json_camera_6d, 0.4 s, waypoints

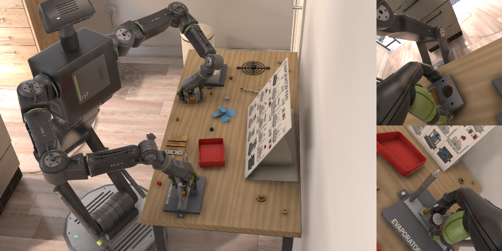R -18 207 1713, 6 76 65, 98 -16 10, 34, tips 15 22 125, 24 71 125, 7 72 126, -9 41 66, -22 39 59. L 16 -130 2164, 8 70 71, 100 -6 -4, 64, tips 15 -6 125, 24 -84 125, 6 -85 125, -10 -41 59, -21 -40 54. Base. Camera 2193, -7 -75 -65
{"right": {"position": [-0.018, 0.207, 1.713], "rotation": [-0.182, -0.633, 0.752, 0.981, -0.163, 0.100], "gripper": 0.034, "thumb": [0.015, 0.022, 0.125], "index": [0.024, 0.071, 0.125], "middle": [0.007, 0.072, 0.126], "ring": [-0.009, 0.041, 0.066], "little": [-0.022, 0.039, 0.059]}, "left": {"position": [0.016, -0.130, 2.164], "rotation": [-0.013, -0.707, 0.708, 0.997, -0.063, -0.044], "gripper": 0.064, "thumb": [0.015, -0.006, 0.125], "index": [0.024, -0.084, 0.125], "middle": [0.006, -0.085, 0.125], "ring": [-0.010, -0.041, 0.059], "little": [-0.021, -0.040, 0.054]}, "base": [0.000, 0.000, 0.000]}

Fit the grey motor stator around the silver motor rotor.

{"right": {"position": [-0.020, 0.174, 1.687], "rotation": [-0.216, -0.626, 0.749, 0.974, -0.192, 0.121], "gripper": 0.025, "thumb": [0.015, 0.027, 0.125], "index": [0.024, 0.067, 0.125], "middle": [0.007, 0.066, 0.126], "ring": [-0.010, 0.041, 0.066], "little": [-0.022, 0.039, 0.059]}, "left": {"position": [0.012, -0.143, 2.130], "rotation": [-0.049, -0.704, 0.709, 0.996, -0.084, -0.015], "gripper": 0.049, "thumb": [0.017, -0.042, 0.119], "index": [0.023, -0.065, 0.123], "middle": [0.005, -0.066, 0.121], "ring": [-0.011, -0.042, 0.056], "little": [-0.022, -0.042, 0.051]}, "base": [0.000, 0.000, 0.000]}
